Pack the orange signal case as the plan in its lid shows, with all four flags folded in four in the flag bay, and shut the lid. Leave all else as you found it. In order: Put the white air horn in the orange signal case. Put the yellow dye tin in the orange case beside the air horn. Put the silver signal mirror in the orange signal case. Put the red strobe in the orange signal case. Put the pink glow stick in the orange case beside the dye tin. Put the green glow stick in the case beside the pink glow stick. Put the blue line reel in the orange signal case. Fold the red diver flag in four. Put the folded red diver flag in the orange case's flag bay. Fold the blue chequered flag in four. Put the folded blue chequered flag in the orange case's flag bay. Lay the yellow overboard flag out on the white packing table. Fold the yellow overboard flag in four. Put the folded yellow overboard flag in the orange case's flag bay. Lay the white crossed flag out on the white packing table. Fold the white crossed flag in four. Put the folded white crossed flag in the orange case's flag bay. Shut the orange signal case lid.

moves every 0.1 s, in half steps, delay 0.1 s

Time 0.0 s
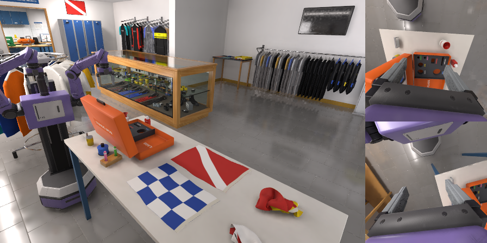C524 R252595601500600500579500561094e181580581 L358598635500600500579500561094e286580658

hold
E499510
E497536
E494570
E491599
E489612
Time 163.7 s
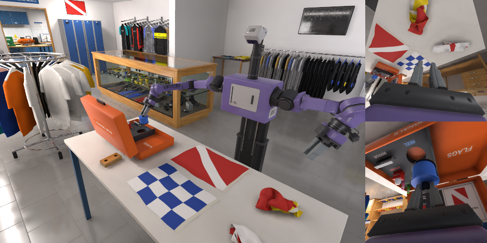C524 R428647607455583467559500419021e523602673 L621604414453588507486500401020e698578473

R481558512
R490554507
R493550504
R497542503
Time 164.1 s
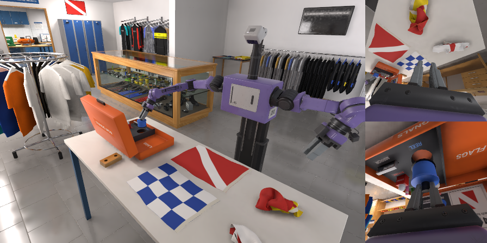C524 R424656610453582467557500418021e521602672 L621604413453588507486500401020e698578473

R499536501
R501526501
R501518501
R501510499
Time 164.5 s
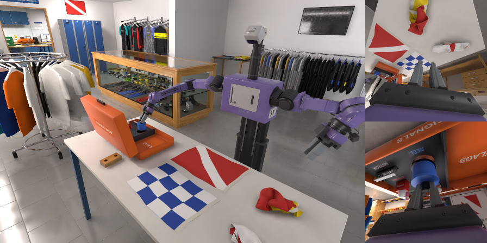C524 R423662610453582468557500418021e520601671 L621604413453588507486500401020e698578473

hold
hold
hold
hold
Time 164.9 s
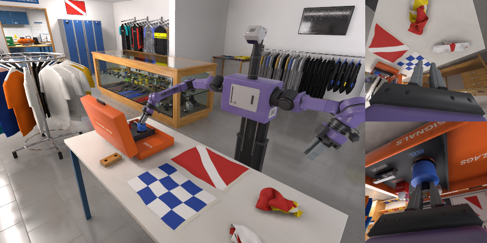C524 R424664610453582468557500418021e519600671 L621604413453588507486500401020e698578473

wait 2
R499500499
R499502499
R497504497e501504499
R499506496e501504499
R499508496e496502496
R500512497e497498497
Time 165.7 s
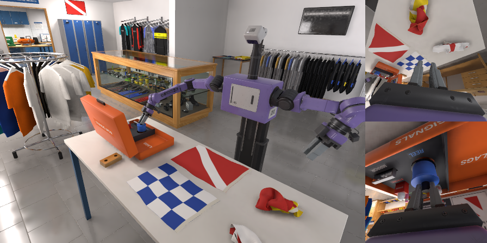C524 R423664610453582467557500418021e519600670 L621604413453588507486500401020e698578473

R499514499e493494496
R500518500
R500518500
R501520501
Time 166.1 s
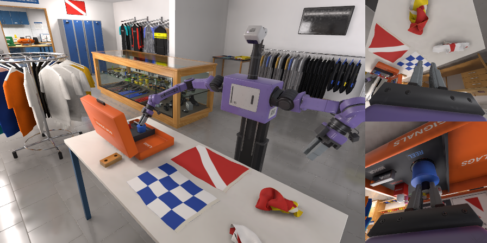C524 R423667609453582467557500418021e518600670 L621604413453588507486500401020e698578473

R500520500
R500520500
R500518500
R500516500
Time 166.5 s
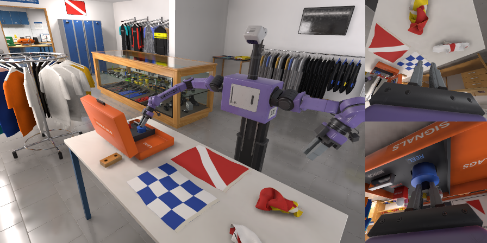C524 R423670610453582467557500418021e517599669 L621604413453588507486500401020e698578473

R500512500
hold
R500504500
hold
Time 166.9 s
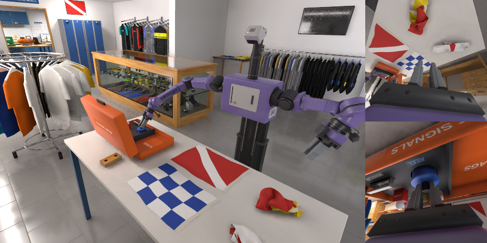C524 R423672610453582467557500418021e516597668 L621604413453588507486500401020e698578473

hold
hold
R500500500500500500500
hold
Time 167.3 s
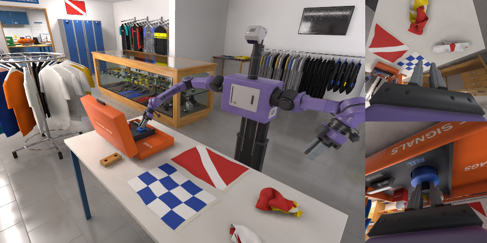C524 R423672610453582468557500418021e516597668 L621604413453588507486500401020e698578473

hold
hold
R501502499500500500515
hold
hold
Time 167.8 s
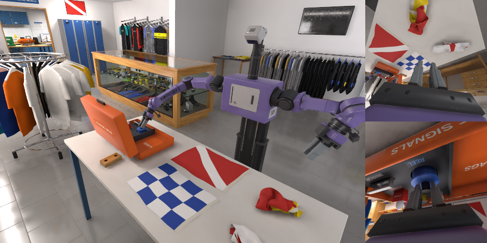C524 R423673609453582468557500418036e516597668 L621604413453588507486500401020e698578473

R500500500
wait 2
R503494503
R507488504
R515476510
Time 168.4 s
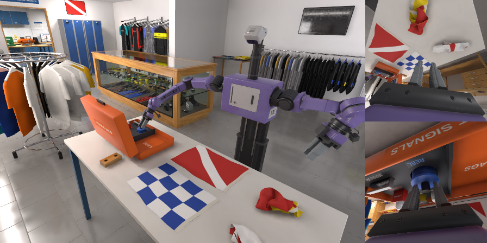C524 R423672609453582467557500418036e516597668 L621604413453588507486500401020e698578473

R521464516
R528450520
R532442525
R533442526
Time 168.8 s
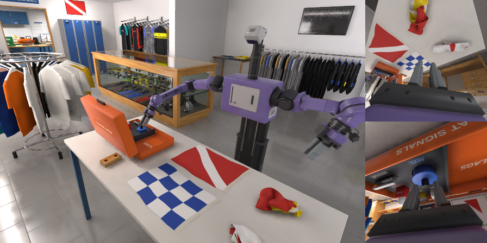C524 R427667611453582467557500418036e521602672 L621604413453588507486500401020e698578473

R529446525
R522458520
R515470513
R508482509
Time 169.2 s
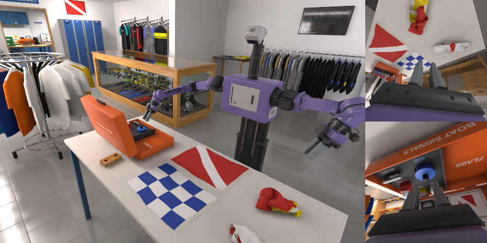C524 R431659615453582468557500418036e528606676 L621604413453588507486500401020e698578473

hold
R501496501
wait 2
R507498499501496501500 L498504507499502499500
R516496496503492500500 L497510514
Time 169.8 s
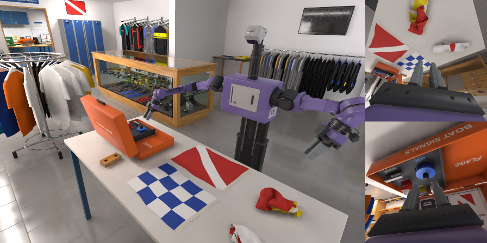C524 R432657616453582467557500418036e530607676 L621604413453588507486500401020e698578473

R530492491508486500500e513508505 L495522530497506494500
R544488485513480499500e514506506 L492532544497508491503
R560484482517474498500e517504509 L489542558496512487500
R570480477521468496500e515498510 L487548568496514487500
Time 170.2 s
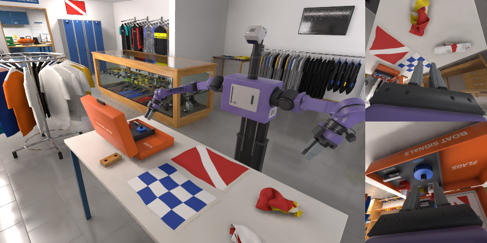C524 R435656615455583468562503421036e531608677 L620606417456589507484499401022e699580473

R578478475523466495500 L484554573495514486500
R581478475523464495500 L484556576495516486503
R581478475524464496500 L484556579495516486500e514530512
R583478476524462496500 L484556579495516486500
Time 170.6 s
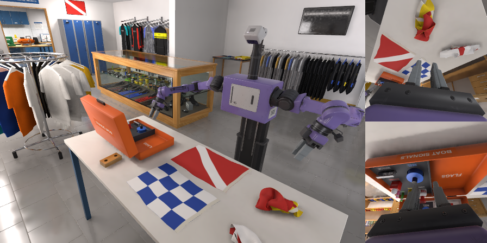C524 R446653611462588470574509433036e534607679 L618614428463593507477498403026e701587475

R581478475524462496500 L484556579496516484500
R581480475523462495500 L484556579495516483503
R580486473521462496500 L486556577495516483500
R578492472520462495500e499492501 L484556576493516484500
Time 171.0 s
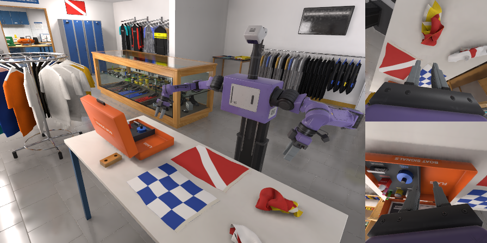C524 R459650607469592475586515451036e535605680 L616623440471595507468497405029e703590477

R580502471519460493500 L486556577495516486500
R578508469517460495500 L484556579495516486500
R579516466516460493500 L484556579495516486500
R577520465514460495500 L483556577495514486504
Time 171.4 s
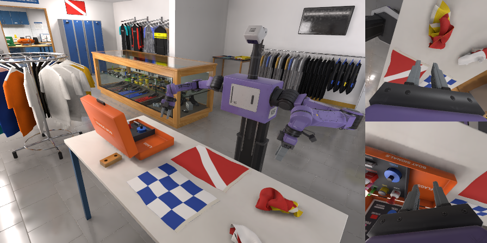C524 R471649602476595479594517471036e535604680 L614632452480598505460497408029e703591477

R577522465514460492500 L484556576495514486500
R577522465516458493500 L484556576496516484500
R576522463516458493500 L486556577496516484500
R577524465514458495500 L486556577496516484500
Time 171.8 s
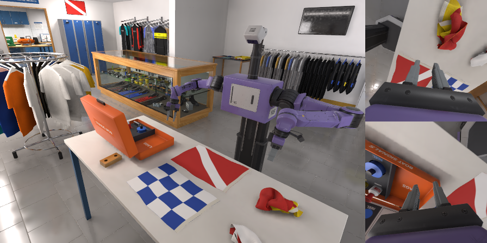C524 R483652597484597482599515494036e533601680 L612641464488599503453497412033e701588475

R577524465513460493500 L484556576495516486500
R576522466513460493500 L484558573495516489503
R576522466513460493500 L484560573496516490500
R576522466513460493500 L484564570496514493500
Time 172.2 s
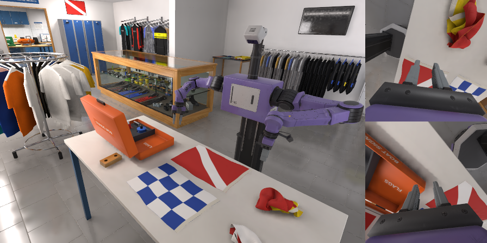C524 R494656591490599487598512516036e528598677 L609649475497600501445499416035e694578470

R576522466513460493500 L484568568499514496500
R576522466514460495500 L483570563500514497500
R576526466514460495500 L484572562500514500500e420496469
R577530465514460495500 L483574560501514501500e416506470
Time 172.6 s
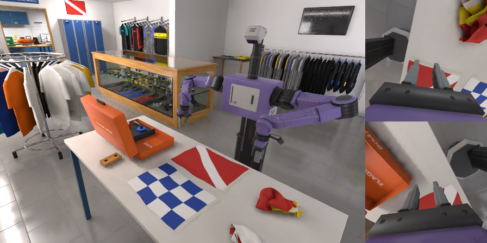C524 R506660586496600493592507538036e519593672 L607660486500600500439500421036e681571464

R579538461511462495500 L483574560501514501500e413516473
R582548458509466495500 L485574559501514501500
R583562454504470496500 L485568553501512501500
R585570452503474497500 L488560548501510501500
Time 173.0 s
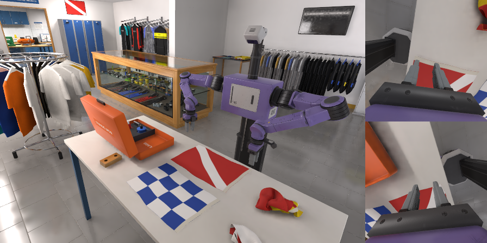C524 R518665579499600499583501556036e508586660 L605671495501600500433500426036e667572460

R580572454500476500500 L489546538501508501500
R575566456499480499500 L492534527
R559552466499484499500 L497520517501504501500
R542538474
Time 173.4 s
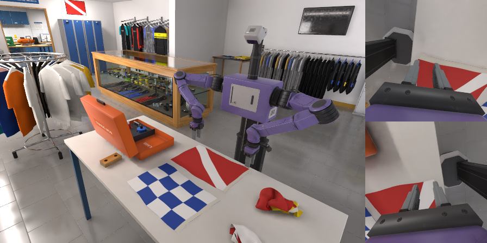C524 R530676572500600501574500567036e497582639 L603680502500600500430500429036e655575458

R523522484497494500500
hold
hold
hold
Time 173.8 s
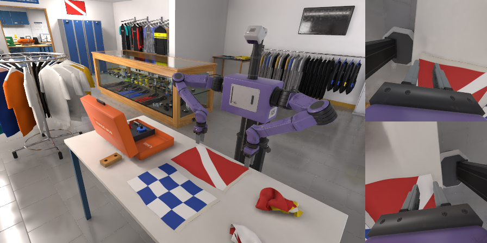C524 R535681569500600500571500570036e495583629 L603681503500600501429500430036e654576458

R500500500500500500500
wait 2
R500504500 L499504499
R499510499 L497510500
R496518498 L497520500
R493526496 L497528500
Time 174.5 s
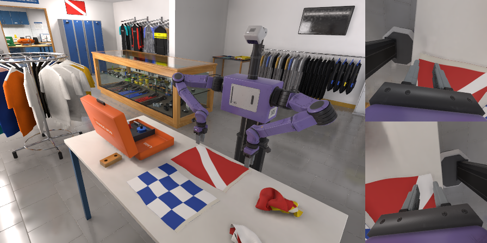C524 R535681569500600500571500570036e495583628 L603681503500600501429500430036e654576458

R493532496 L497532500
R493536496 L496534498
R493534496 L496532498e483524500
R494530497 L497528500e489524500
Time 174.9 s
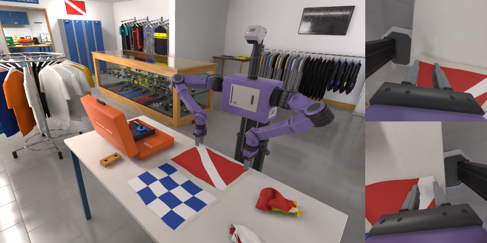C524 R534686568500600500571500570036e494585626 L603686503500600501429500430036e651579458

R497522500 L499524499
R500518500 L500518500
R500512500 L500512500499500501500
R500508500 L500508500
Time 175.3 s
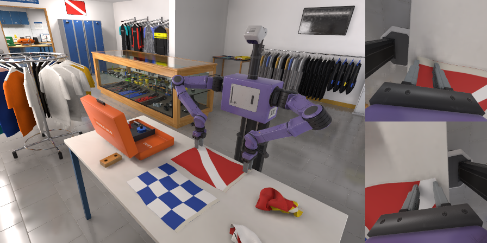C524 R534690568500600500571500570036e494587624 L602690503500600501429500430036e650582458

hold
hold
hold
R500506500500500500490 L500506500500500500490
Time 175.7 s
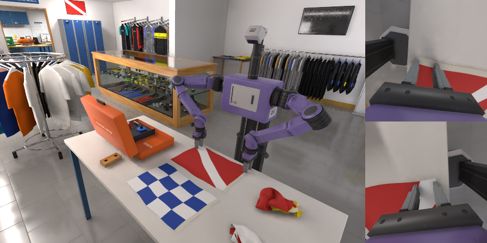C524 R534690568500600500571500570036e494587624 L602690503500600500429500430036e649582458

R500504500500500500490 L500504500500500500490
R500504500500500500490 L500504500500500500490
R500504500501500499490 L500504500500500500490
R499504501501500499491 L500504497500500500490
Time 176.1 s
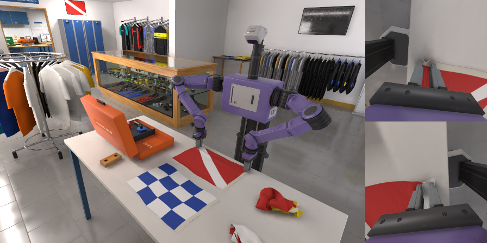C524 R534690568500600500571500570018e494587624 L602690503500600500429500430017e649582458

hold
hold
R499506501
R499506501500500500494 L501504499499500499494
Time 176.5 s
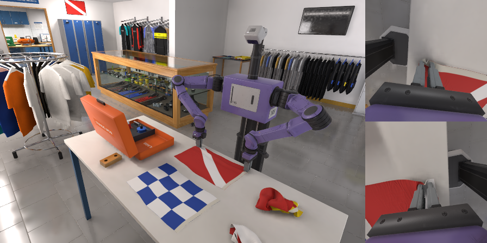C524 R534690567500600500571500571012e494587624 L602690503499600500429500430012e650582458

R499506501500500500494 L501504499499500499494
R499504501500500500495 L501506499499500499495
R499504501500500500495 L501506499501500499495
R499506501500502500495
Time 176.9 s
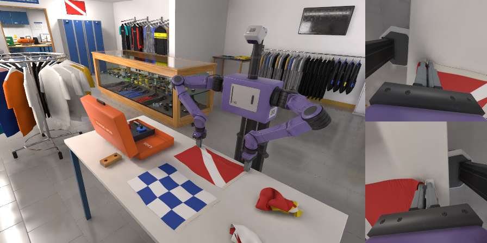C524 R534690567500600500571500571009e494587624 L602690503499600500429499430007e649582458

hold
hold
R499506501501500499500
hold
hold
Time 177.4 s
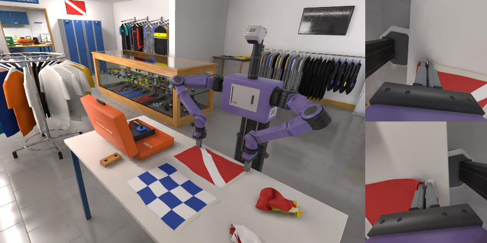C524 R534690567500600499571501570009e494587624 L602690503500600501429500430007e649582458

hold
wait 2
R496500501 L500500497
R494492500 L499492496
R493480498 L495478491
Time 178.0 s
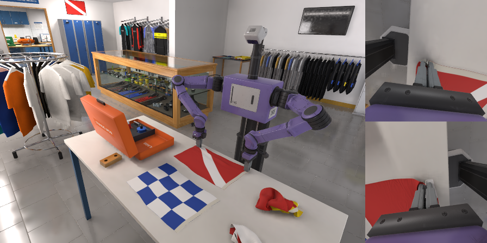C524 R534690567500600500571500570004e494587624 L602690503500600501429500430005e649582458

R492466494e501488518 L490462490
R490452490 L485448487e516464502
R486446488 L483442485e520466503
R489458488 L485456487
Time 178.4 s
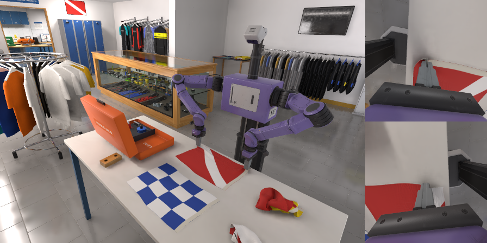C524 R532685566500600500571500570000e494585626 L600684501500600500429500430002e651579458

hold
hold
hold
hold
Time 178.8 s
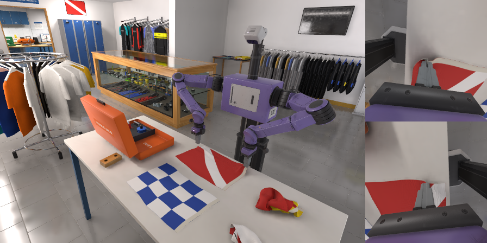C524 R531681565500600500571500570000e495583628 L599680500500600501429500430002e653576458

hold
R504500502500502500508
R508502500500504500521
R517502500500506500500
R526504498500508500520
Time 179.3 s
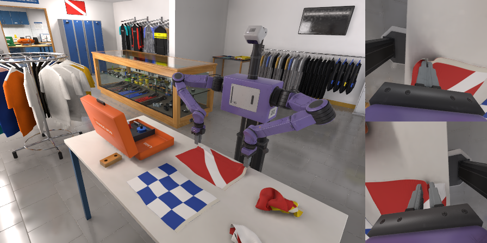C524 R531681565500600500572500570021e495583628 L599680500500600500429500430002e653576458

R534504498500510500500
R540506498500514500513
R540510498500514500500
R535516499500512500504
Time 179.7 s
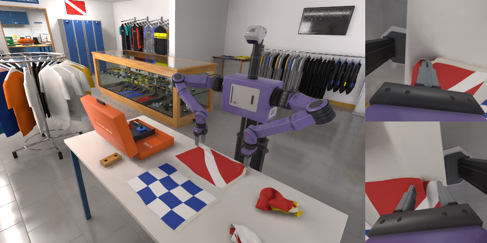C524 R536681565500600500575500566054e494583624 L599680500500600500429500430002e653576458

R527524499500508500500
R517530500500506500500
R508534500
R503532500
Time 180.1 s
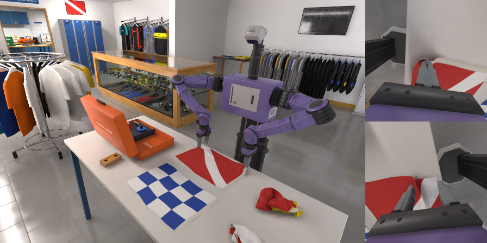C524 R541684565500600500579500562058e494585619 L599680500500600500429500430002e653576458

R503528500
R500524500e500518497
R500518500
R500512500
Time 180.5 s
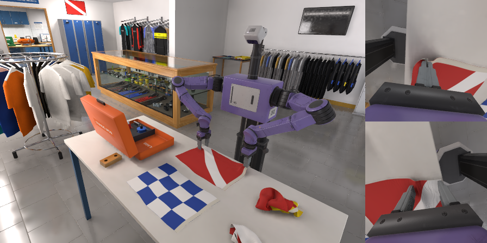C524 R541689565500600500579500561058e494588617 L599680500500600500429500430002e653576458

hold
hold
hold
R500502500500500500497
